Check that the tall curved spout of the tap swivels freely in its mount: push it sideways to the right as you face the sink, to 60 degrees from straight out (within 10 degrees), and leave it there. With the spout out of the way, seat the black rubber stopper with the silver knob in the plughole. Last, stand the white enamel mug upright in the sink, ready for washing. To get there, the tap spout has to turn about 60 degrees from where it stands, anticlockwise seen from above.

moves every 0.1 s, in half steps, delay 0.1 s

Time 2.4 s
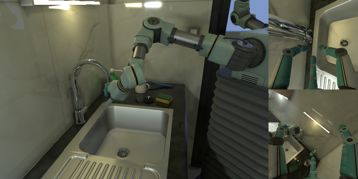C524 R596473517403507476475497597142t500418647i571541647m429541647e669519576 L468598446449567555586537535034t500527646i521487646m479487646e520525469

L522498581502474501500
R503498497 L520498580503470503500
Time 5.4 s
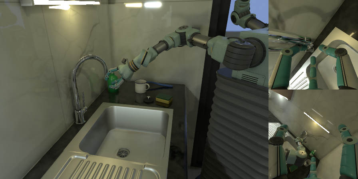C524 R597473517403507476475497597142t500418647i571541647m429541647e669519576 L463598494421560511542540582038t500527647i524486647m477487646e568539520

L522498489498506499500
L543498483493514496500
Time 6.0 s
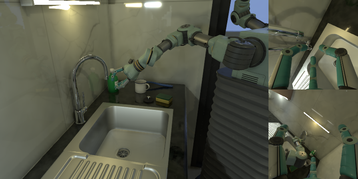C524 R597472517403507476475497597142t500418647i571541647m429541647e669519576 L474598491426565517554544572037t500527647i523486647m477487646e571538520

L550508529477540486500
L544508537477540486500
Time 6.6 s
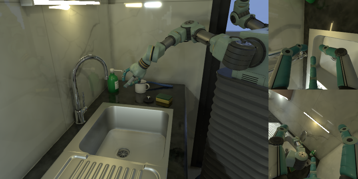C524 R597473517403507476475497597142t500418647i571541647m429541647e668519575 L487601500442577526580546538037t500527647i523486647m477487646e575533521

L543508539477542486500e515478500
L544508541477542486500e515478500
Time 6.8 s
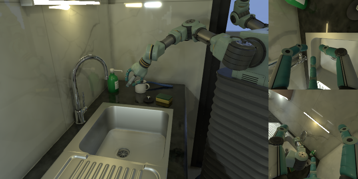C524 R597473517403507476475497597142t500418647i571541647m429541647e668519575 L490602504449581528586545525037t500527647i523486647m477487646e577531521

L544508541477540486500
L542510542477540486500
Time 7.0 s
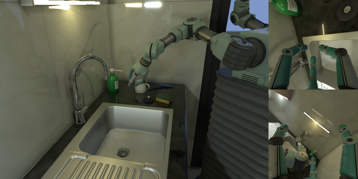C524 R597473517403507476475497597142t500418647i571541647m429541647e668519575 L494604507456585528590543511037t500527647i523486647m477487646e578529521

L542510542477540486500
L544512541479542485500
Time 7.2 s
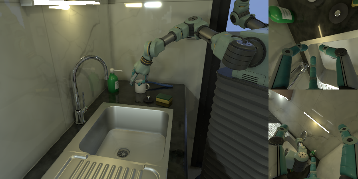C524 R597473517403507476475497597142t500418647i571541647m429541647e668519575 L498605511463589527592539497037t500527647i523486647m477487646e580528522

L544510541479542485500
L543510539479542485500
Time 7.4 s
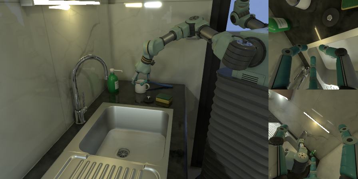C524 R597473517403507476475497597142t500418647i571541647m429541647e668519576 L502606515470592525592535483037t500527647i523486647m477487646e582527522

L541512540477542486500e508494500
L541514540477540486500e504492499
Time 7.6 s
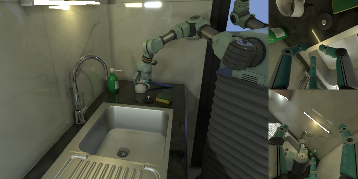C524 R597473517403507476475497597142t500418647i571541647m429541647e668519576 L506607518477595522591529470037t500527647i523486647m477487646e583527522

L538520537479538485500e498498499
L536524531479536487500e496508501
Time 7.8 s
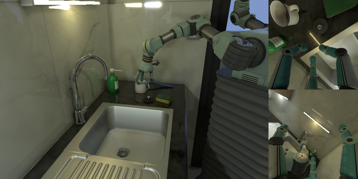C524 R597473517403507476475497597142t500418647i571541647m429541647e668519575 L509609522483597518587523457037t500527647i523486647m477487646e584526522

R501498496 L532532524481534487500
L531538520482534489500
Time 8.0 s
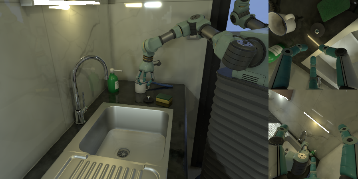C524 R597473517403507476475497597142t500418647i571541647m429541647e668519575 L512611525489598513583517447037t500527647i523486647m477487646e584526522

L530540518482534489500
L530540518482532489500
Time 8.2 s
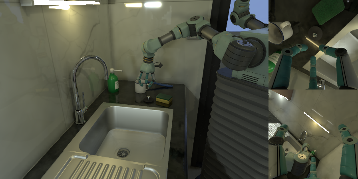C524 R597473517403507476475497597142t500418647i571541647m429541647e668519575 L515615526493599509578511438037t500527647i523486647m477487646e584527522

L525534515484528490500
L520526511489522493500
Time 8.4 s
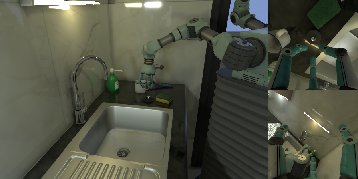C524 R597473517403507476475497597142t500418647i571541647m429541647e668519575 L517618528497600504572504430037t500527647i523486647m477487646e584530523

L512514507
L507506502498506499500
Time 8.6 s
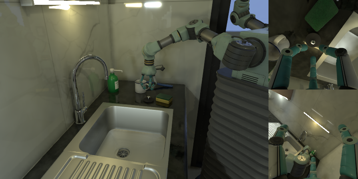C524 R597473517403507476475497597142t500418647i571541647m429541647e668519575 L519621529500600501567501426037t500527647i523486647m477487646e584532523

hold
hold
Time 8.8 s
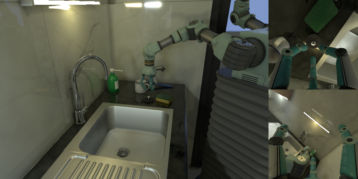C524 R597473517403507476475497597142t500418647i571541647m429541647e668519575 L520621529500600500566500425037t500527647i523486647m477487646e584533523

hold
L497514497
L496534495
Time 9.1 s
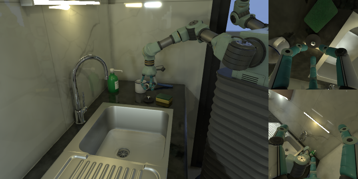C524 R597473517403507476475497597142t500418647i571541647m429541647e668519575 L520621529500600500566500425037t500527647i523486647m477487646e584533523

L494556493e477540501
L494566493e473546500
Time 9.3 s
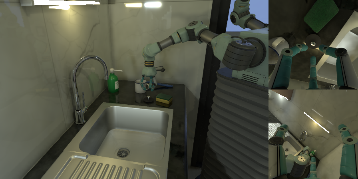C524 R597473517403507476475497597142t500418647i571541647m429541647e668519575 L519624529500600500566500425037t500527647i523486647m477487646e583535524

L496564495502500499500
L499556496
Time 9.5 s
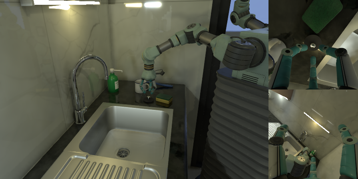C524 R597473517403507476475497597142t500418647i571541647m429541647e668519575 L519629529500600500566500425037t500527647i523486647m477487646e581538524

L501542498
L501532498
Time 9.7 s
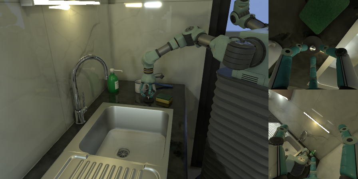C524 R597473517403507476475497597142t500418647i571541647m429541647e668519575 L518634529500600500566500425037t500527647i523486647m477487646e580541524

L501518498
hold
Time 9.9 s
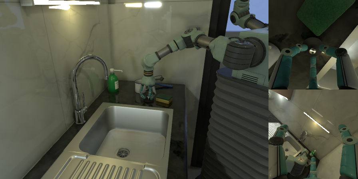C524 R597473517403507476475497597142t500418647i571541647m429541647e668519575 L518638529500600500566500425037t500527647i523486647m477487646e579544524

hold
L501498498
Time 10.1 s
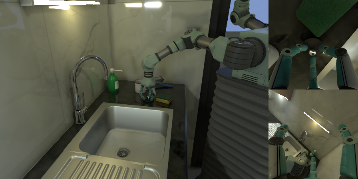C524 R597473517403507476475497597142t500418647i571541647m429541647e668519575 L518639529500600500566500425037t500527647i523486647m477487646e579545524

hold
Lt500496500i496503500m503502500
Lt500495500i495503500m504502500
Lt500495500i495503500m504503500
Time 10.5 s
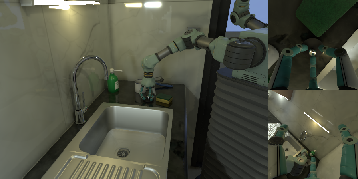C524 R597473517403507476475497597142t500418647i571541647m429541647e668519575 L518639529500600500566500425034t500525647i522488647m479487646e579545524

Lt500495500i495503500m504503500
Lt500495500i495503500m504503500
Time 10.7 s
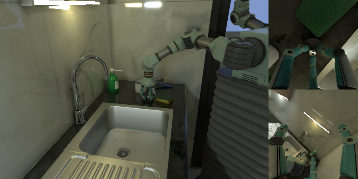C524 R597473517403507476475497597142t500418647i571541647m429541647e668519575 L518639529500600500566500425027t500522647i519489647m481489646e579545524

Lt500495500i495503500m504502500
Lt500495500i494503499m504502500
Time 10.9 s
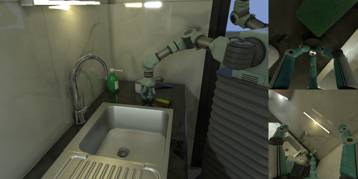C524 R597473517403507476475497597142t500418647i571541647m429541647e668519575 L518639529500600500566500425021t500518647i516491647m483491647e579545524

Lt500495500i494503499m504502500
Lt500500499i499501499m504502500
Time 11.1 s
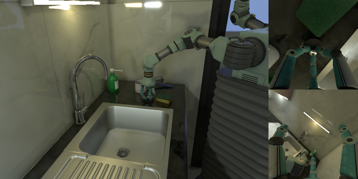C524 R597473517403507476475497597142t500418647i571541647m429541647e668519575 L518639529500600500566500425017t500517647i514491647m485492647e579545524

Lt500498499i498502499m501500500
Lt500492497i490506495m508504496
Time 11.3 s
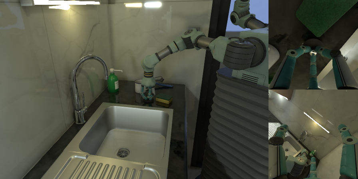C524 R597473517403507476475497597142t500418647i571541647m429541647e668519575 L518639529500600500566500425017t500517647i514492647m486492647e579545524

Lt500486494i483510490m514508491
L501494498t500482491i478513486m520512487
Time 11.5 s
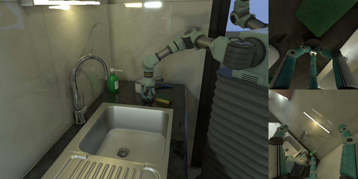C524 R597473517403507476475497597142t500418647i571541647m429541647e668519575 L518639529500600500566500425014t500515647i513492647m487492647e579545524

L501476498
L499454496t500484492m519511488
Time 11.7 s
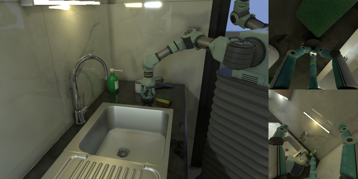C524 R597473517403507476475497597142t500418647i571541647m429541647e668519575 L518639529500600500566500425012t500514646i512492646m488493646e579545524

L493432485500498500500i481513487
L483424465500492500500
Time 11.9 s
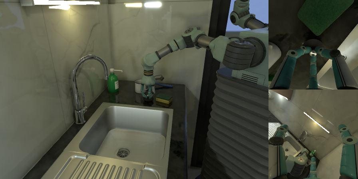C524 R597473517403507476475497597142t500418647i571541647m429541647e668519575 L518637529500600500566500425012t500514646i512492646m488493646e580543524

L468438434498484501500e467456487
L451462406500478500500
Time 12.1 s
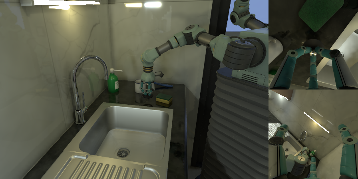C524 R597473517403507476475497597142t500418647i571541647m429541647e668519575 L517630527500600500567500426012t500514646i512492646m488493646e580539523

L441486386500472500500
L437496379500470500500
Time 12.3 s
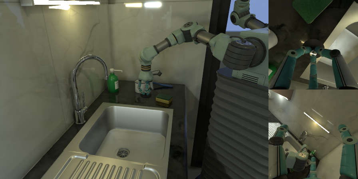C524 R597473517403507476475497597142t500418647i571541647m429541647e668519575 L513626518500600500573500431012t500514646i512492646m488493646e576535522

L436500377498470501500e417500467
L437500379500470500500
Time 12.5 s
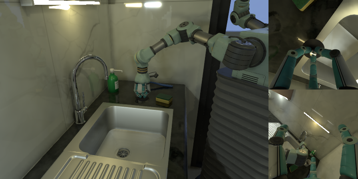C524 R597473517403507476475497597142t500418647i571541647m429541647e668519575 L507626507500600500579500438012t500514646i512492646m488493646e570534520

L436498377500470500500
L437500379500468500500i482514487m519510488
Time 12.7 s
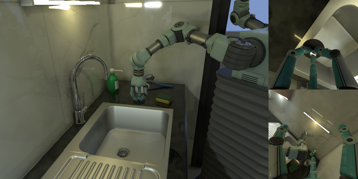C524 R597473517403507476475497597142t500418647i571541647m429541647e668519575 L501626497500600500584500445012t500514646i512492646m488493646e562534516

L438504379498470501500
L439508380498470501500e411522441
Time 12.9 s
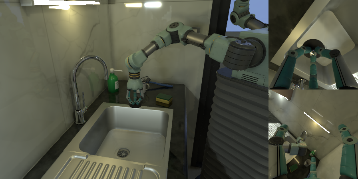C524 R597473517403507476475497597142t500418647i571541647m429541647e668519575 L497626489500600500587500451012t500514646i512492646m488493646e555534512

L440522382501470502500e411528435
L443538388501472502500e415542432
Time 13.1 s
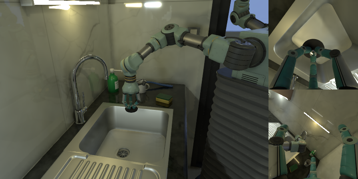C524 R597473517403507476475497597142t500418647i571541647m429541647e668519575 L490628477501600500592499461012t500514646i512492646m488493646e547536507

L449560400501474502500e427564436
L458574416498478501500e438574441
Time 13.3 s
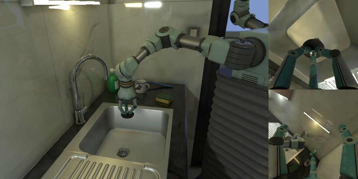C524 R597473517403507476475497597142t500418647i571541647m429541647e668519575 L485631467500600500595500469012t500514646i512492646m488493646e540538501

L467588433500482500500e453586447
L475598445501486502500e462592451
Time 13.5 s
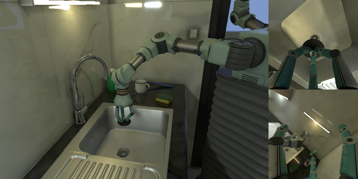C524 R596473517403507476475496597142t500418647i571541647m429541647e668519575 L482638460501600500597499476012t500514646i512492646m488493646e534544496

L480602456501488502500e474596456
L485602463501490502500e480594456
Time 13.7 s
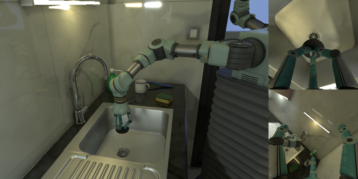C524 R596473517403507476475497597142t500418647i571541647m429541647e668519575 L480645456501600500598499479012t500514646i512492646m488493646e530552491

L489586472501492502500e484580459
L492564480i482515487e490560467
